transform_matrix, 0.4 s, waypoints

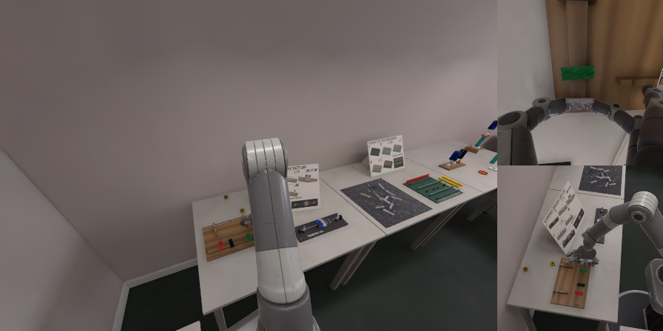R 499 -186 28, 7 -1 -100, 98 -17 7, 41, tips 0 -34 158, 30 112 167, 0 30 160, -30 112 167. Camera 19 116 850, 75 -38 -55, -45 -89 0
matrix: 0.172 0.982 0.073 0.499 0.985 -0.172 -0.008 -0.186 0.004 0.073 -0.997 0.028; gripper: 0.041; thumb: 0.000 -0.034 0.158; index: 0.030 0.112 0.167; middle: 0.000 0.030 0.160; ring: -0.030 0.112 0.167

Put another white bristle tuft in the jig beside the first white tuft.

matrix: 0.168 0.983 0.073 0.496 0.986 -0.168 -0.008 -0.195 0.004 0.073 -0.997 0.060; gripper: 0.026; thumb: 0.000 -0.031 0.157; index: 0.030 0.106 0.170; middle: 0.000 0.025 0.159; ring: -0.030 0.106 0.171
